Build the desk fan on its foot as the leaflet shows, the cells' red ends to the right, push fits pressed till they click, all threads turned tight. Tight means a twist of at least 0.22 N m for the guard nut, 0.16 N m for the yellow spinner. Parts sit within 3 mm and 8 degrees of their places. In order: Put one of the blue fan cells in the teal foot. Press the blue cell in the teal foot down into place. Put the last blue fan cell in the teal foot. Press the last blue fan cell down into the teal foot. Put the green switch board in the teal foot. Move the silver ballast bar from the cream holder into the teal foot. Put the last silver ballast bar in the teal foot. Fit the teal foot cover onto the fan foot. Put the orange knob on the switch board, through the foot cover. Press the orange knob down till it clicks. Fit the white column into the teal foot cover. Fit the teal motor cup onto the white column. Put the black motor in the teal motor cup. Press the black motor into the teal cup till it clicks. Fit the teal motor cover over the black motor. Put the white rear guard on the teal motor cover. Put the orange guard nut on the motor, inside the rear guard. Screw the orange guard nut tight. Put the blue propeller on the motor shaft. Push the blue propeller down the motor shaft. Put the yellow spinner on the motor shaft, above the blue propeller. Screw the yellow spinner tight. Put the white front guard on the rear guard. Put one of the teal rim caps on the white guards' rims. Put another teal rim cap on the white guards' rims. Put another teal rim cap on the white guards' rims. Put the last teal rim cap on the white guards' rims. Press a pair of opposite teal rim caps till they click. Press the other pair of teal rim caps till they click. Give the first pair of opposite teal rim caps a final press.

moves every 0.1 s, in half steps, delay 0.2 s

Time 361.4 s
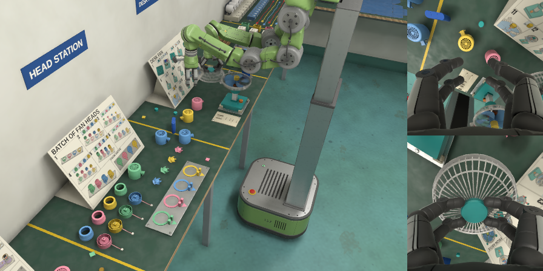C540 R518767709499600500402499482027t519478630i518521630m482521630r482477630e596717702 L492750647500600500488500599039t518528646i518473647m482472646r482528647e562704620

R507394477500492498500
R513412458500492498500
R521438435500492498500
R525474415500490498500
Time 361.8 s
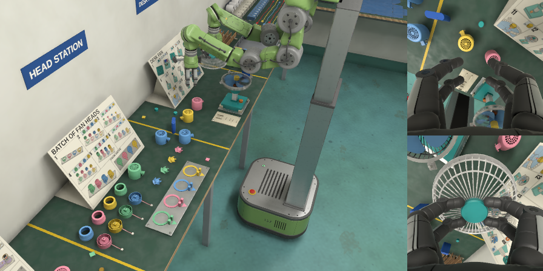C540 R519745705499600500403499476027t519478630i518521630m482521630r482477630e593709701 L491750647500600500488500599039t518528646i518473647m482472646r482528647e562704620

R528504404500490500500
R540508404500492500500
R558500416498492500500
R582494449498492500500
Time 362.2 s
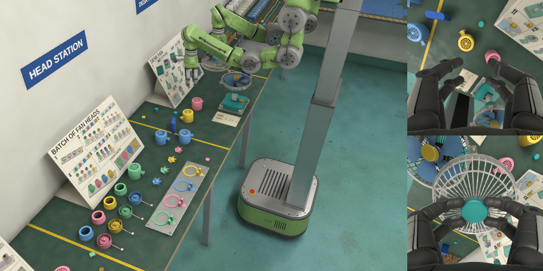C540 R525741686499600501405499469027t519478630i518521630m482521630r482477630e596706695 L492750647500600500488500599039t518528646i518473647m482472646r482528647e562704620

R597494483498494500500
R591510504498496498500
R573530513498496498500
R541542510500496498500
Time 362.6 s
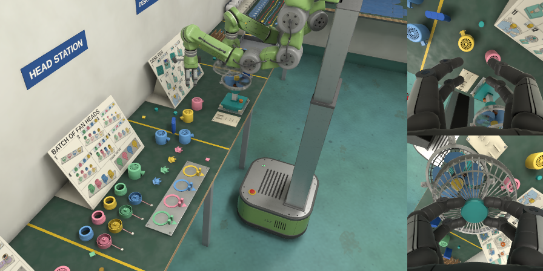C540 R540740676499600501407499465027t519478630i518521630m482521630r482477630e611706692 L491750647500600500488500599039t518528646i518473647m482472646r482528647e562704620

R515540505
R502524500
hold
hold
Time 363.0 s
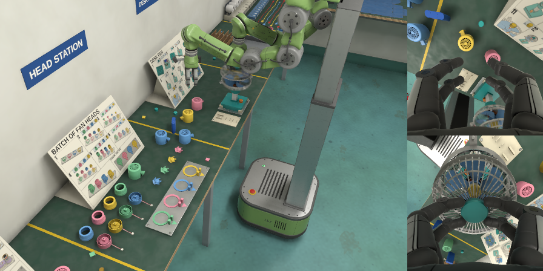C540 R550748678499600500407500462027t519478630i518521630m482521630r482477630e620712695 L492750647500600500488500599039t518528646i518473647m482472646r482528647e562704620

hold
hold
hold
R509510485
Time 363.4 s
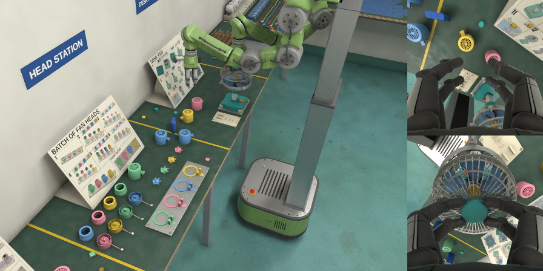C540 R550749678500600501407500462027t519478630i518521630m482521630r482477630e620713695 L492750647500600500488500599039t518528646i518473647m482472646r482528647e562704620

R516520473e513510498
R512524480e512506500
R507528493e510506502
R504524499
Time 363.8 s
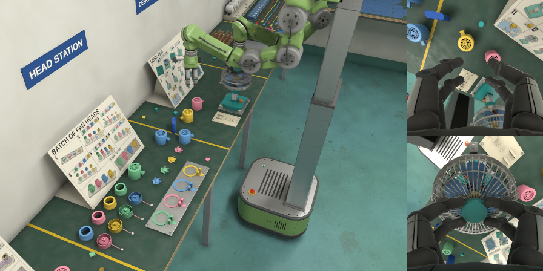C540 R552751675500600501407500462027t519478630i518521630m482521630r482477630e622714694 L491750647500600500488500599039t518528646i518473647m482472646r482528647e562704620

R502514500
R502506500
hold
hold
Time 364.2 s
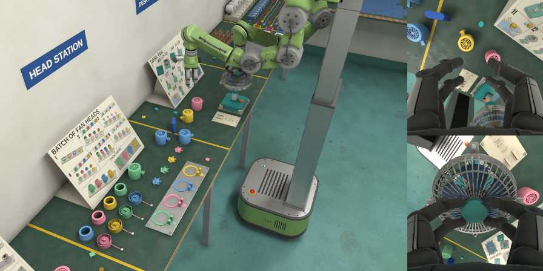C540 R552756674500600500407500462027t519478630i518521630m482521630r482477630e623715695 L492750647500600500488500599039t518528646i518473647m482472646r482528647e562704620

hold
Rt500504498i500492497m500492497r500509496
Rt500501499i500497499m500497499r500503499
Rt500499500i500501500m500501500r500499500
Rt500498500
Rt500498500i500503500m500503500r500498500
Rt500497500i500503500m500503500r500497500
Rt500494501i500508501m500508501r500493501
Rt500492501i500510501m500510501r500491501
Rt500492501i500510501m500510501r500492501
Rt500494502i500508501r500493501
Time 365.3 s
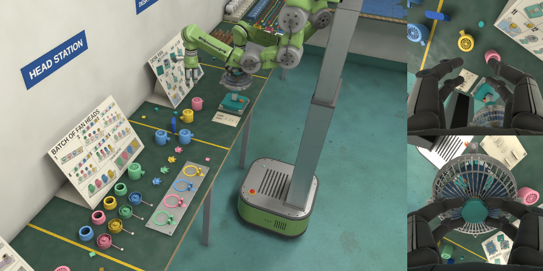C540 R552756674500600500407500462033t519474630i518523629m482524630r482474630e623716695 L492750647500600500488500599039t518528646i518473647m482472646r482528647e562704620

Rt500497501i500504501m500503500r500498501
Rt500501502i500497500m500497500r500503500
Rt500505500i500490498m500491498r500509498
Rt500508499i500486496m500487496r500513496
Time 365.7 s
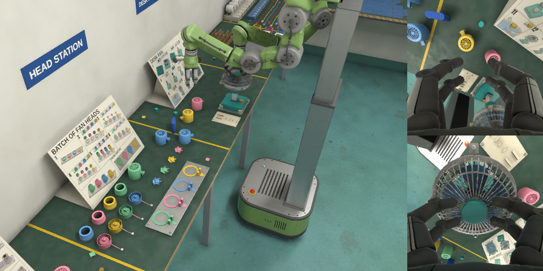C540 R552756674500600500407500462050t519467631i518533631m482533631r482467631e623716695 L492750647500600500488500599039t518528646i518473647m482472646r482528647e562704620

Rt500507497i500489496m500489496r500511496
R502496500t500499500i500505502m500505502r500496502
R502480500i500509503m500509503r500492503
R502462500i500509503m500509503r500492503
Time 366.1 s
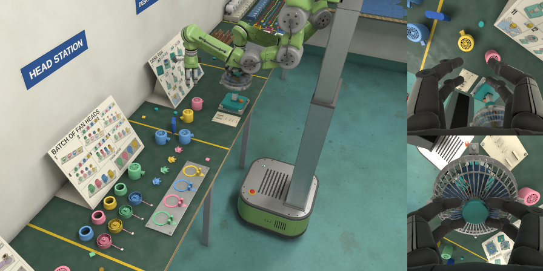C540 R552756674500600501407500462031t519474630i518521628m482523628r482477628e623716695 L492750647500600500488500599039t518528646i518473647m482472646r482528647e562704620

R502458500i500504501m500503501r500497501
R502462500
R504478501
R502492500
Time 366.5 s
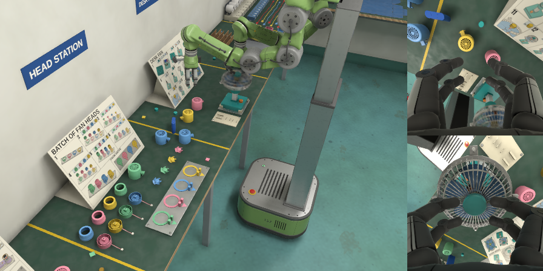C540 R552750674500600500407500462044t519470631i518530631m482531631r482470631e622712694 L491750647500600500488500599039t518528646i518473647m482472646r482528647e562704620

hold
Re504486501 Le498502500
hold
hold
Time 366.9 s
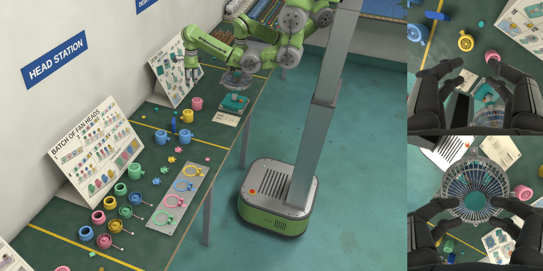C540 R552747674500600500407500462044t519470631i518530631m482530631r482470631e622710694 L492750647500600500488500599039t518528646i518473647m482472646r482528647e562704620

hold
hold
Rt500495505i500505505m500505505r500495505
Rt500485513i500519514m500518514r500481514
Rt500470516i500534516m500534516r500466516
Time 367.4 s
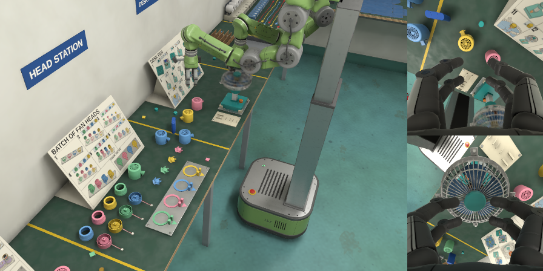C540 R552747674500600501407500462044t519470631i518530631m482530631r482470631e623708695 L492750647500600500488500599039t518528646i518473647m482472646r482528647e562704620

Rt500466511i500536510m500537510r500463510
Rt500475504r500476503
Rt500486499i500511499m500511499r500489499
Rt500493498
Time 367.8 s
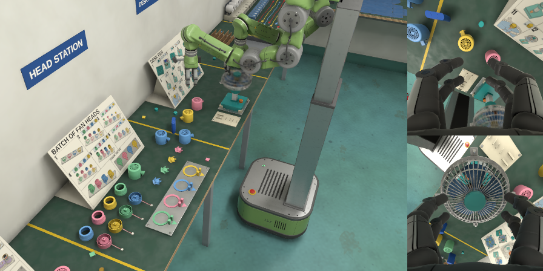C540 R552747674500600501407500462105t519441647i518563647m482563648r482437647e623708695 L491750647500600500488500599039t518528646i518473647m482472646r482528647e562704620

Rt500496499
R502496500500498500500t500504500i500497500m500498500r500502500 L500500500
R498482510500492500500t500513500i500491500m500492500r500508500 L485502495500508500500
R493470525500482500500i500488500m500488500r500512500 L465506491500518500500
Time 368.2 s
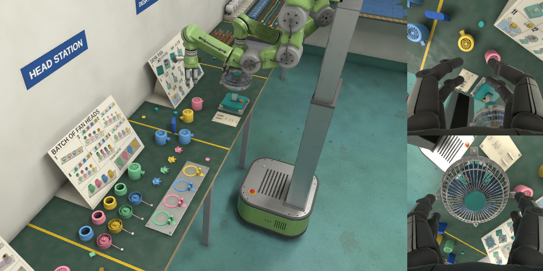C540 R552747674500600501407500462126t519426646i518573646m482574647r482426647e623708695 L491750647500600500488500599039t518528646i518473647m482472646r482528647e562704620

R481472551500470500500t500510500i500489500m500489500r500511500 L442510486500530500500
R470480576500458500500t500506500i500489500m500489500r500511500 L426508481500542502500
R466490589500450500500t500505500i500489500m500489500r500511500e483470513 L420498480500550502500e467488502
R467498593500446500500t500504500i500489500m500489500r500511500 L420488480502552502500t500497500i500503500m500502500r500497500
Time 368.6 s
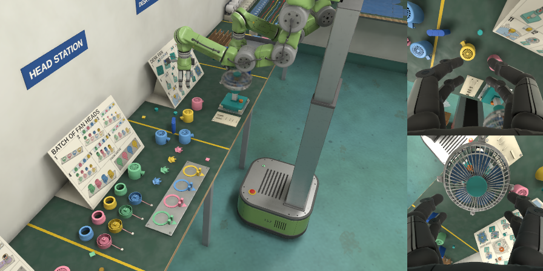C540 R549742683500600500416500446103t519441647i518560647m482561647r482439647e621704695 L482751645501600500506500600039t518528646i518473647m482472646r482528647e555702621

R472502590502444500500t500505500i500489500m500489500r500511500 L426476483500548500500i500504499m500504499r500496499
R472502586502442502500t500507500i500488500m500489500r500511500 L438468485500540502500t500489497i500516495m500516496r500483495
R475502583502442502500t500508500i500488500m500489500r500511500 L454472487500530502500t500498500i500502500m500503500r500498500
R480502580502442500500t500508500i500488500m500489500r500511500e469494520 L467480489500518502500t500492498i500511497m500511497r500489497
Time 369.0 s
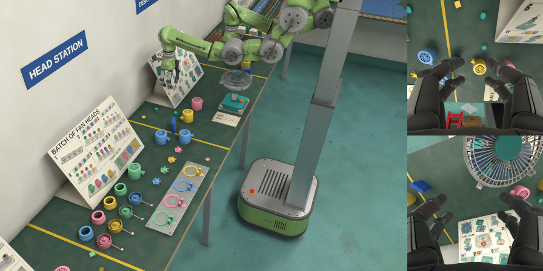C540 R541741703500600500445500417084t519447647i518547647m482548647r482452647e617699699 L464749641501600500541500591033t518525646i518476646m482475646r482525646e540695622

R482502578502442500500t500508500i500488500m500488500r500512500e469496522 L483490494502508502500t500503501i500494502m500495502r500506502
R482500578502442502500t500509500i500488500m500488500r500512500 Lt500503501i500495502m500495502e492482500
R482498578502442502500t500509500i500489500m500488500r500512500
R485498576502442500500t500512500i500495500m500494500r500506500
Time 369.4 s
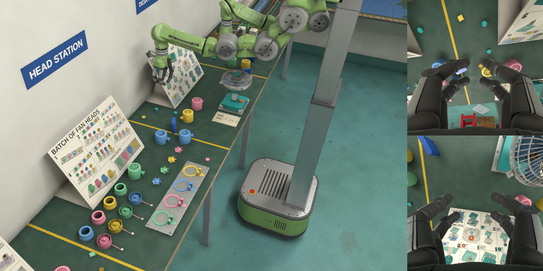C540 R536742720500600499486499401059t519457647i518533647m482534647r482466647e611697703 L458746639500600500552500585022t518520645i518482645m482482645r482518645e533689622

R489498575502442500500t500512500i500496500m500494500r500506500
R489498575502442502500t500512500
R489498575502444502500t500502499i500493498m500492498r500508498
R490498578502444500500t500502500i500499500m500499500r500501500
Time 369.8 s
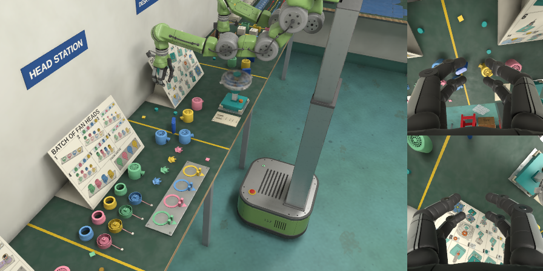C540 R533742737500600499530499405038t519471647i518525647m482525647r482475647e605693709 L458746639500600501552500585030t518523646i518477647m482477647r482523646e533688621

R492496578502442500500t500502500m500501500r500499500
R494496578502442500500
R496494581502442502500
R499494584502442502500
